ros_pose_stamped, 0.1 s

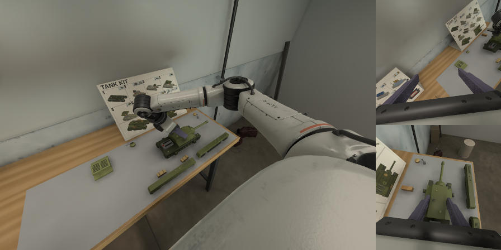R 519 -279 70, 3 -56 -83, -100 -5 0, 55. L 466 296 352, 71 -23 -66, -50 -83 -25, 128. Base. Camera 138 -49 514, 61 -43 -67, -58 -81 0
right_pose: {position: {x: 0.5192, y: -0.2793, z: 0.0696}, orientation: {x: 0.693, y: -0.659, z: 0.213, w: 0.201}}
right_gripper: {position: 0.0550}
left_pose: {position: {x: 0.4659, y: 0.2955, z: 0.3517}, orientation: {x: -0.863, y: 0.293, z: -0.411, w: 0.006}}
left_gripper: {position: 0.1280}
base: {forward: 0.0000, left: 0.0000, turn_left: 0.000}

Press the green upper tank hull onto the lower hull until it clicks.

right_pose: {position: {x: 0.5192, y: -0.2793, z: 0.0646}, orientation: {x: 0.693, y: -0.659, z: 0.213, w: 0.201}}
right_gripper: {position: 0.0521}
left_pose: {position: {x: 0.4660, y: 0.2952, z: 0.3515}, orientation: {x: -0.863, y: 0.293, z: -0.411, w: 0.006}}
base: {forward: 0.0001, left: 0.0000, turn_left: 0.000}
